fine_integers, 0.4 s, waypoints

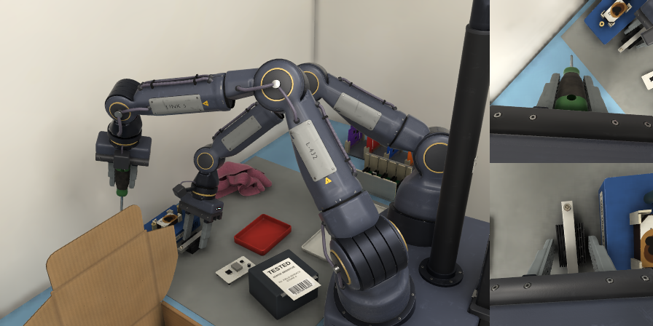R 574 89 20, 3 37 -93, 100 -8 0, 47. L 629 245 275, 29 -3 -96, -78 -58 -22, 32. Base. Camera -202 952 939, 49 -70 -52, -83 -55 -5
57424,8918,1975,-20989,-19338,-4122,4722,62877,24494,27479,-26746,13799,-4192,3184,0,0,0

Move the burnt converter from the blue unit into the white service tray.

57801,7682,7525,-21031,-19317,-4019,4723,62856,24484,27542,-26745,13797,-4202,7,-41,-55,8
